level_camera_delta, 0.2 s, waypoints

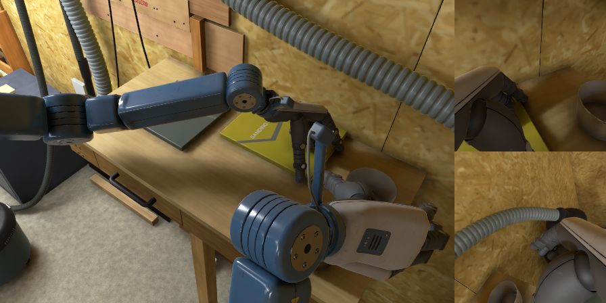R 239 493 378, 27 57 78, 92 10 -39, 136, tips 21 -15 175, 30 148 177, 6 149 178, -18 150 173, -40 147 146. L 229 696 647, 36 84 -42, -75 -1 -66, 93, tips 21 11 177, 21 -143 178, 9 -62 105, -14 -57 93, -30 -55 85. Camera 718, 0 72 70, 100 0 0

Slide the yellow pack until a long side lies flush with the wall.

R500500499500500500500 L498495500500500500496t500499500i500506500m500500500r500500500l500500500
